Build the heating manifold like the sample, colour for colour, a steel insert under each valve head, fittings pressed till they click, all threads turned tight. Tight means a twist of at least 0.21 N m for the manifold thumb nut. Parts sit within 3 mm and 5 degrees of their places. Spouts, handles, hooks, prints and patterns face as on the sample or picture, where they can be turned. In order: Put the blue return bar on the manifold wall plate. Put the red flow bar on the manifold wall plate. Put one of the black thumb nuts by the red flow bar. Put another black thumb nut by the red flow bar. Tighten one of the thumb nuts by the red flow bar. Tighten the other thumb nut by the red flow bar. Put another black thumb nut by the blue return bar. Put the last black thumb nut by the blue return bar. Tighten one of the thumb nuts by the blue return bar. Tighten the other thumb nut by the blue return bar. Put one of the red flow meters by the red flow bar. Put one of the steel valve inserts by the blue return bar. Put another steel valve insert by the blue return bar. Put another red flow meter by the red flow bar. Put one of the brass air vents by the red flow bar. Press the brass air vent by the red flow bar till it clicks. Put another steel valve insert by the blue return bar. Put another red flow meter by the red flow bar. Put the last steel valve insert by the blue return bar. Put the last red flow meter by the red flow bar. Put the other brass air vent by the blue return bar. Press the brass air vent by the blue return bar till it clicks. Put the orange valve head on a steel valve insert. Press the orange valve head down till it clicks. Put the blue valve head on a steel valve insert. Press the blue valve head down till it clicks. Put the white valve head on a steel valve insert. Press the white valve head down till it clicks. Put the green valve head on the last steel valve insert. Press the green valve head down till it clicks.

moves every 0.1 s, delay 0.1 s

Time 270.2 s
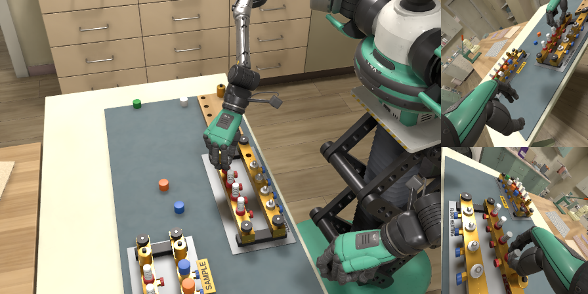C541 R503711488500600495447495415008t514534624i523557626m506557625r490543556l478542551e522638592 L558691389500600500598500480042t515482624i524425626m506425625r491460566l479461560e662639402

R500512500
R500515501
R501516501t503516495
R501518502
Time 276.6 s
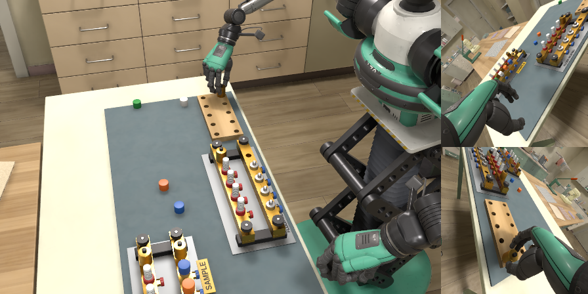C541 R499717586499600499447498415027t515526624i524568625m507568625r490540566l479539560e582645644 L558691389500600500598500480042t515482624i524425626m506425625r491460566l479461560e662639402

Rt500504500i500495500m500495500
Rt499500500i500494500m500494500
Ri500495500m500500499
Rt500506498i500498499m500498498r500500499l500500499
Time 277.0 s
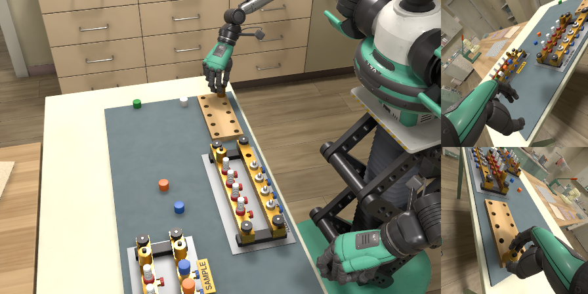C541 R499717586499600499447498415024t515525625i524563626m507564626r490540566l479539560e582645644 L558691389500600500598500480042t515482624i524425626m506425625r491460566l479461560e662639402

R500496500t501513497i499498499m500496498r500500497l500500497
R500490500t502515496i499497498m499494498l501500497
R500482499t502511498m499495499r500500497
R501476496r500500497l501501497
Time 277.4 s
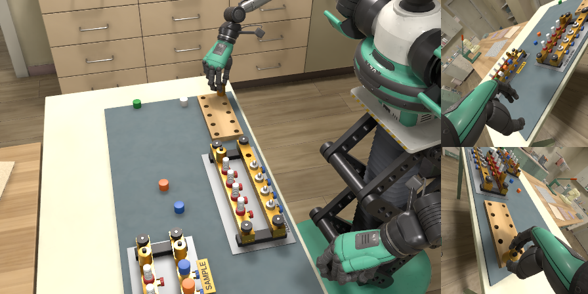C541 R499715586499600499447498415021t515529624i524565625m506565625r490540564l479539557e583645644 L558691389500600500598500480042t515482624i524425626m506425625r491460566l479461560e662639402

R503473486i499494498m500494498e503502500
R507476471t500512497r500500497e496501499
R510482458t500514496i499493498m500493497r500500497l500500498e488498498
R512489449l500500498e480494497
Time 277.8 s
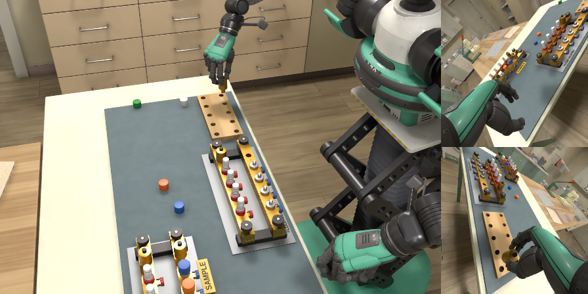C541 R502705576499600499447498415021t515528624i524564625m506565625r491540560l479540554e582645644 L558691389500600500598500480042t515482624i524425626m506425625r491460566l479461560e662639402

R512492446r500501497l500500498e475493496
R513493445l500501498
R513494445
R513494445r499501499
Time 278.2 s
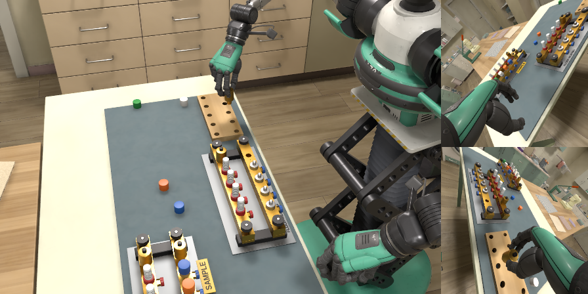C541 R506702557499600499447499415021t515529624i524564625m506564625r491541557l479541552e574642643 L558691389500600500598500480042t515482624i524425626m506425625r491460566l479461560e662639402

R513493445
R513493445500500501500
R513493445r500501499l500501499
R513494444e451486465
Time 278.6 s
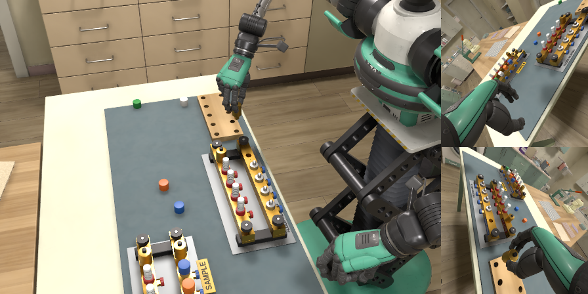C541 R512700535499600499448499415021t515529624i524564625m506564625r490542557l478541551e556638636 L558691389500600500598500480042t515482624i524425626m506425625r491460566l479461560e662639402

R513494445e453483460
R512496446
R511501452
R510508461
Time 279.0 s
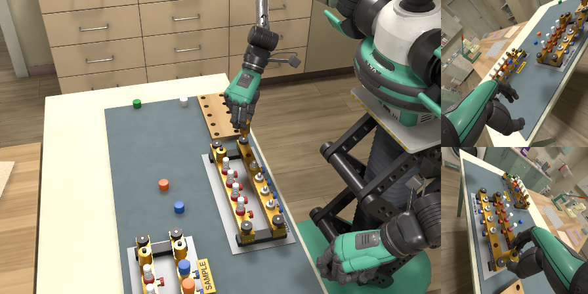C541 R517698513499600499448499415021t515529624i524564625m506564625r490542556l478542551e537632620 L558691389500600500598500480042t515482624i524425626m506425625r491460566l479461560e662639402

R507513475
R503514489
R501511498
R500506501
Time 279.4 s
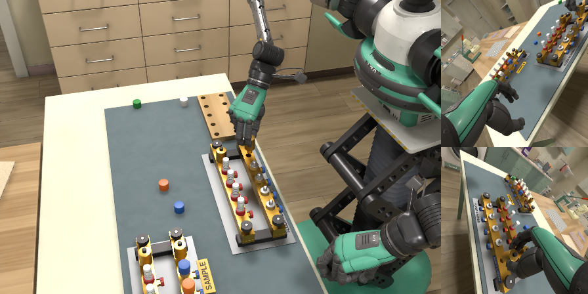C541 R519704504500600499448499415021t515529624i524564625m506564625r490542556l478542551e528634608 L558691389500600500598500480042t515482624i524425626m506425625r491460566l479461560e662639402

hold
hold
hold
R499500501
R499501502
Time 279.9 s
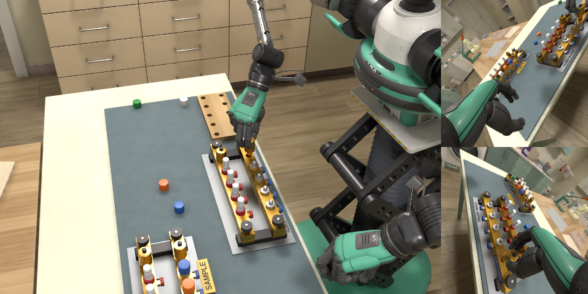C541 R519704504499600499448499415021t515529624i524564625m506564625r490542556l478542551e528634608 L558691389500600500598500480042t515482624i524425626m506425625r491460566l479461560e662639402

R499502502
R500502501
R500504500
R500505500
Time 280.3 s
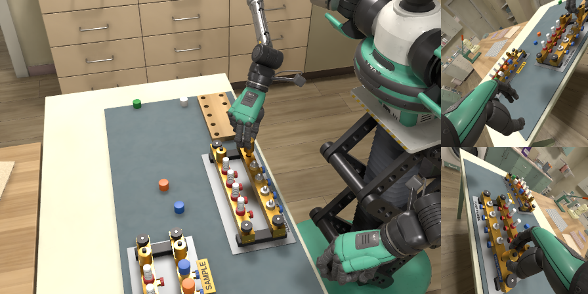C541 R519705504499600499448499415021t515529624i524564625m506564625r490542556l478542551e529635608 L558691389500600500598500480042t515482624i524425626m506425625r491460566l479461560e662639402

R500506500
R500505500
R500503500
R500501500t499514496m500494498r500501500
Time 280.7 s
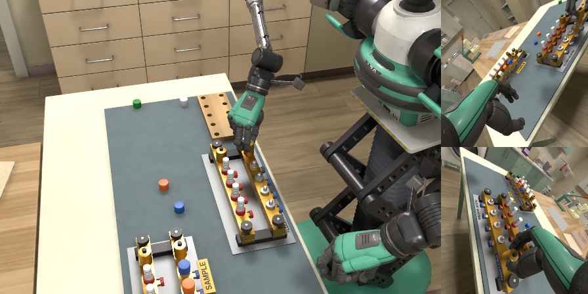C541 R519708504500600499448499415021t515529624i524564625m506564625r490542556l478542551e528636608 L558691389500600500598500480042t515482624i524425626m506425625r491460566l479461560e662639402

hold
hold
hold
R501503500
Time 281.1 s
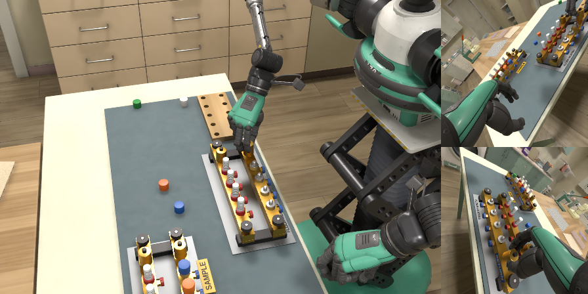C541 R519708504500600499448499415021t514529624i524564625m506565625r490543556l478542551e528636608 L558691389500600500598500480042t515482624i524425626m506425625r491460566l479461560e662639402

R501506500t501510497i499495499m500495498
Rt500503499i500498499m500498499
Rt500499500i500501500m500501500
R500499500t500499500
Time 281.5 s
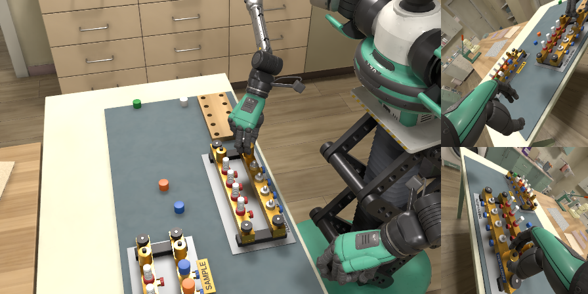C541 R519710504500600499448499415023t514527624i524565625m506566625r490543556l478542551e528637608 L558691389500600500598500480042t515482624i524425626m506425625r491460566l479461560e662639402

R500498500t500499500i500502500m500502500
R500494500t500498500i500503500m500503500
R500490500t500497500i500504500m500504500
R500487499501500499500i500502500e500491500
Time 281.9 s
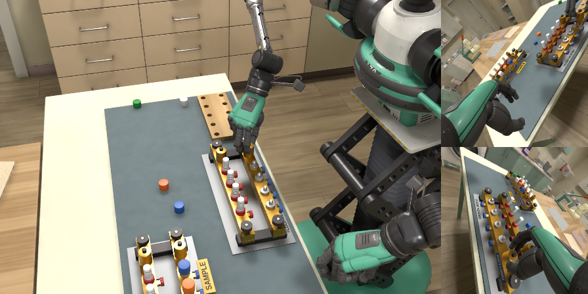C541 R519708504499600499448499415028t514525624i524568625m506569625r490543556l478542551e528636608 L558691389500600500598500480042t515482624i524425626m506425625r491460566l479461560e662639402

R500488499i500501500r500499502l500499501e499489497
R500492499t501499500r500498506l501498505e499492497
Ri500501500r500499504l500498504e500499500
Rr500497504l501498506
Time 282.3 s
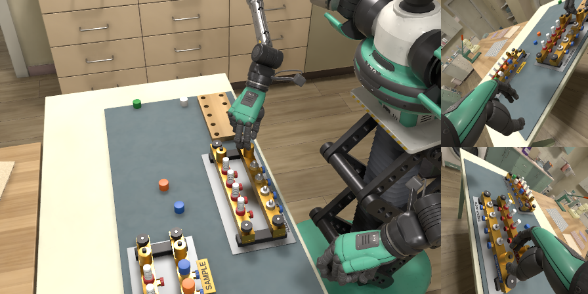C541 R519704504500600500448500415031t514524624i524569625m506571625r490541560l479540554e528633607 L558691389500600500598500480042t515482624i524425626m506425625r491460566l479461560e662639402

Rt501503500i500498500m500497500r500499506l500499505
Rt500508500i500492500m500491500
R500500500t500511500i500489500m500488500
Rt500504499i499499500m500498499r500500501
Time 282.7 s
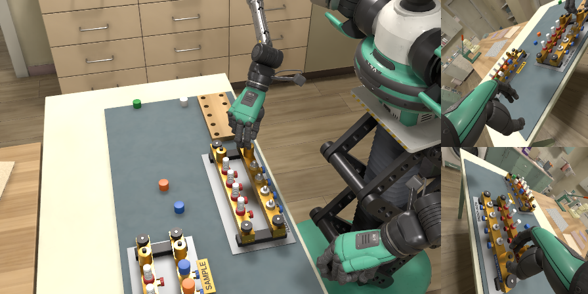C541 R519705504500600500448500415018t515530624i524563625m506563626r490540566l478539559e528633607 L558691389500600500598500480042t515482624i524425626m506425625r491460566l479461560e662639402

Rt500499500i500499500m500498500
Rt500503500i500497500m500498500
Rt501503500i500497500m500496500
Rt500501500i500499500m500498500
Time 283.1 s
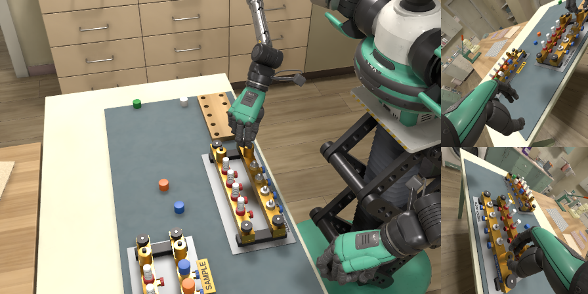C541 R519705504500600500448500415012t515533624i524560625m506560625r490540566l478539559e528633607 L558691389500600500598500480042t515482624i524425626m506425625r491460566l479461560e662639402

Rt500499500i499500500
Rt500505499i499497499m500497499r500500499
Rt500501500i500498500m500499500r499500500
Rt500502500i500499500m500499500
Rt501505499i500498500m500497499r500500498l501500499
R500500500t501500500i501500500m500499500r501500500l501500500
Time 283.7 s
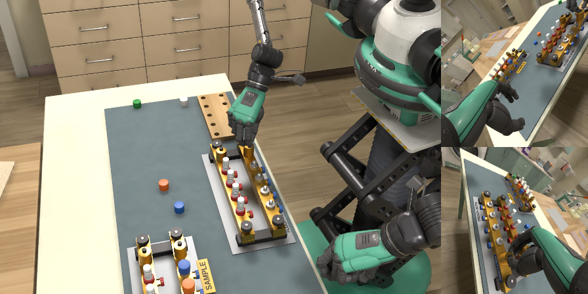C541 R519705504500600500448500415008t515535624i523559625m506558625r490540566l478539559e528633607 L558691389500600500598500480042t515482624i524425626m506425625r491460566l479461560e662639402

R500501500t500505499i500497499m500498499r500500499l501500499
Rt499497501i500501501m500502501r500500501l500500501
R500501500
hold
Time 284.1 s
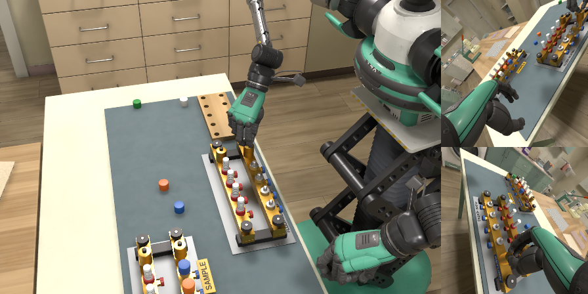C541 R519705504500600500448500415006t515536624i523558626m506557625r490540566l479539559e528634607 L558691389500600500598500480042t515482624i524425626m506425625r491460566l479461560e662639402

R500501500
R500503500
R500506500
R500509501
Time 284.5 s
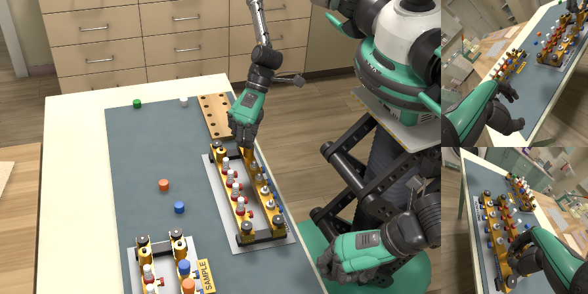C541 R519706504500600500448500415008t515535624i523559626m506557625r490540566l479539560e528634607 L558691389500600500598500480042t515482624i524425626m506425625r491460566l479461560e662639402

R501512501
R501514501m500502501
R501516502t501502500m501503502
R500516502i500500499
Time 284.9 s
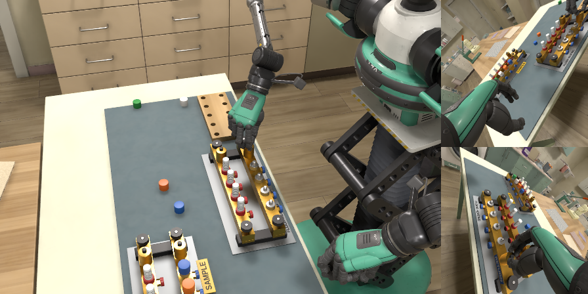C541 R519707503499600499448499415009t514533624i523558626m506557624r490540566l479539560e528635607 L558691389500600500598500480042t515482624i524425626m506425625r491460566l479461560e662639402

R500515502t501503500m501504503
R498501499500500500500t501502500i501501499m501505503
hold
Rt501502500i500501500m500505503
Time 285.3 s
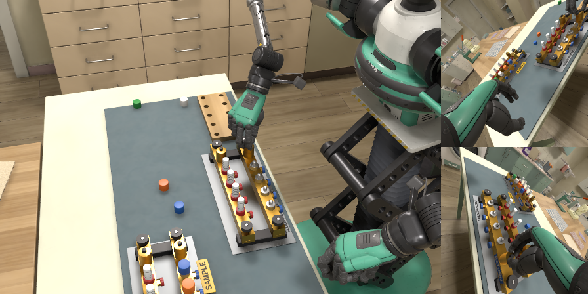C541 R518706503499600500448499415011t515532625i524559625m507559625r490540566l479539560e528635607 L558692389500600500598500480042t515482624i524425626m506425625r491460566l479461560e662639402

Rm500504502
Rm499499499
R500501501t500505499
Rm500497499
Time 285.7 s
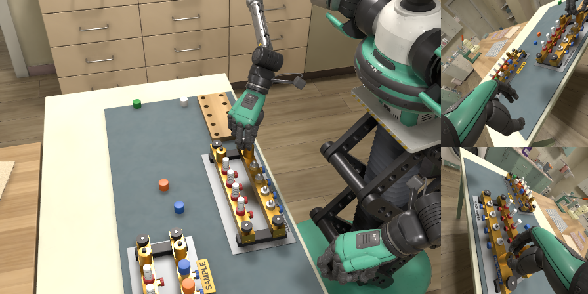C541 R519706503499600499448499415013t515533625i524560625m506561626r490540566l479539560e528635607 L558691389500600500598500480042t515482624i524425626m506425625r491460566l479461560e662639402

R500500500t500503499i500501501m500500499
R499494500t500500499i500503501m500502500
R497487499t500502498i500500501m500500499
R489482496t500496499i500505500m500505500
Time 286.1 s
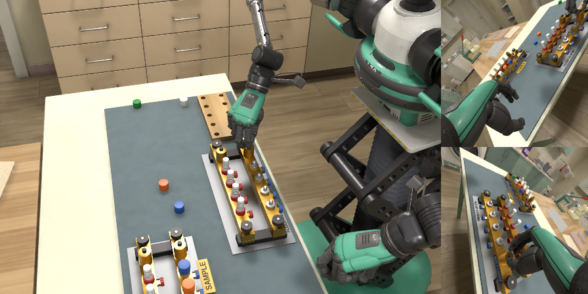C541 R518705503499600499448499415012t515534624i524561626m506561625r490540566l479539560e528635607 L558691389500600500598500480042t515482624i524425626m506425625r491460566l479461560e662639402

R479483493t500488500i500510500m500510500
R466490489t500484501i500513499m500513500e495491490
R456499486m500510500e492495484
R450509485i500505500e490501479
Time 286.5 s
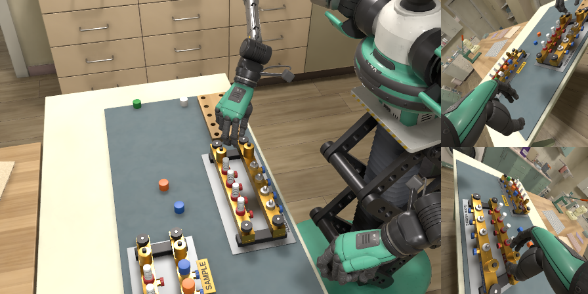C541 R508700500499600499448499415035t515522624i524572625m506572625r490540566l479539560e527632605 L558691389500600500598500480042t515482624i524425626m506425625r491460566l479461560e662639402

R448515484499500500500e489506475
R448518484e489508472
R448519484e490510470
R449521484499501500500
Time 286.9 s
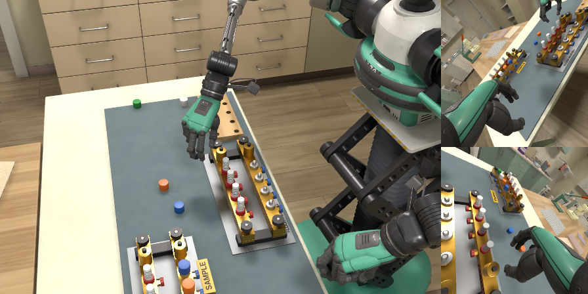C541 R485706493499600499448499415042t515518624i524575626m506575625r490540566l479539560e522634592 L558691389500600500598500480042t515482624i524425626m506425625r491460566l479461560e662639402

R450522484
R455523485
R460521487
R472519491
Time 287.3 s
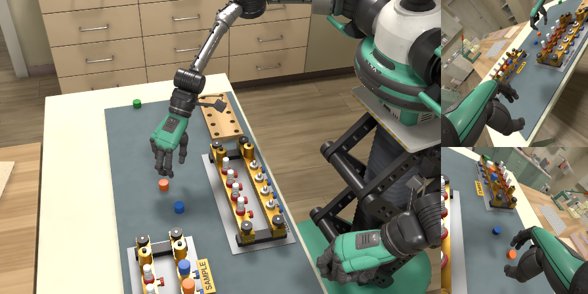C541 R466714486500600498447498415042t515518624i524575626m506575625r490540566l479539560e519642578 L558691389500600500598500480042t515482624i524425626m506425625r491460566l479461560e662639402

R484516496
R494510499
R499505500
hold
